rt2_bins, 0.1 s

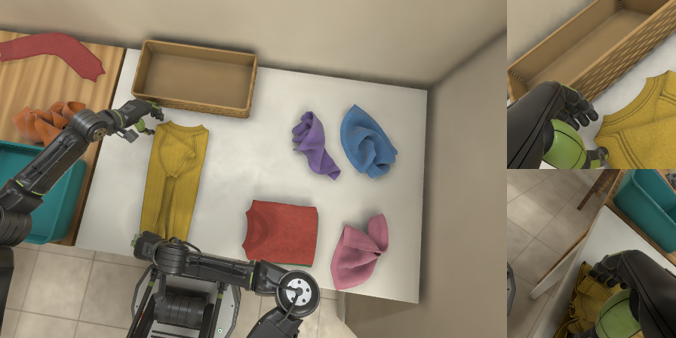R 315 13 18, 0 0 -100, 0 100 0, 80, tips 15 -1 125, 21 94 125, 4 95 125, -13 95 121, -28 95 107. L 694 96 53, -6 -20 -98, -97 25 1, 36, tips 15 -21 124, 21 -72 125, 4 -73 125, -13 -73 122, -27 -75 109. Base. Camera 443 -265 897, 19 3 -98, 16 -99 0

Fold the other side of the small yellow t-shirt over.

0 128 128 128 128 128 128 28 128 123 127 128 133 127 128 133 128 128 132 127 128 131 126 128 128 128 128 128 128 160 128 128 128 128 128 128 128 128 128 128 128 128 128 128 128 128 128 128
